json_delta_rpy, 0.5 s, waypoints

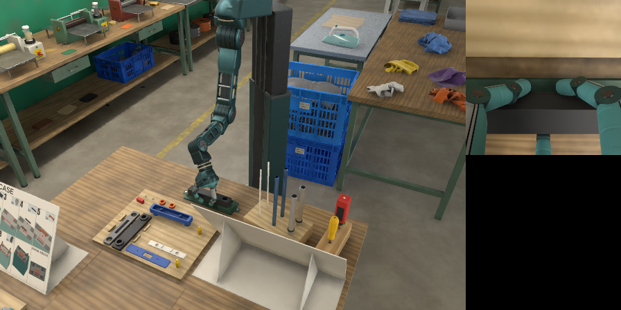R 328 306 33, 4 3 -100, 17 -98 -3, 44, tips 0 -27 151, 23 13 150, -33 19 153. Base. Camera 702 1496 1166, -31 -75 -59, -92 40 -2

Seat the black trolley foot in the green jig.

{"arm": {"position": {"x": -0.7, "y": 0.6, "z": -0.4}, "rotation": {"roll": -0.2, "pitch": 0.1, "yaw": 0.0}, "grip": 0.20, "thumb": {"thumb_x": 0.0, "thumb_y": 1.9, "thumb_z": -0.8}, "index": {"index_x": -3.0, "index_y": -1.8, "index_z": -0.7}, "middle": {"middle_x": 14.1, "middle_y": -9.6, "middle_z": -4.0}}, "base": {"forward": 0.1, "left": 0.0, "turn_left": 0.0}}
